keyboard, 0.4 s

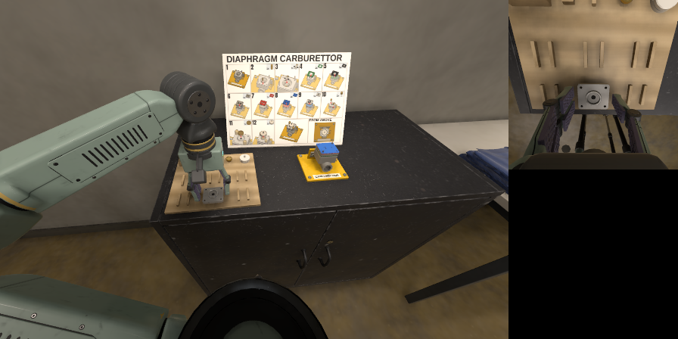R -111 380 305, 0 100 0, 99 0 11, 64. Camera 422, 0 71 71, 100 0 0

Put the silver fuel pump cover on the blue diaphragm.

> f7
